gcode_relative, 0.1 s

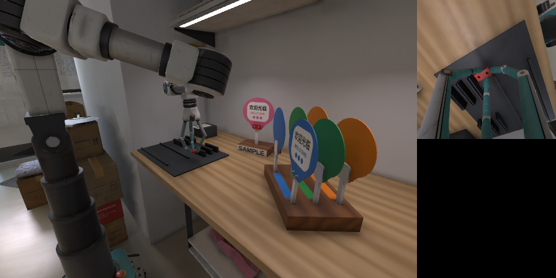R 492 -96 883, 1 -2 -100, -49 87 -2, 20, tips 0 -17 198, 13 8 198, -15 9 199. Base. Camera 5 -786 1209, 61 73 -31, 76 -65 -4

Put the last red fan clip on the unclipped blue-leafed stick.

G91 G1 X-3.0 Y-23.9 Z2.8 A-3.9 B-1.7 C2.0 S5.0
M100 (index) -0.1 0.2 0.9
M100 (middle) -0.5 -1.5 -0.7
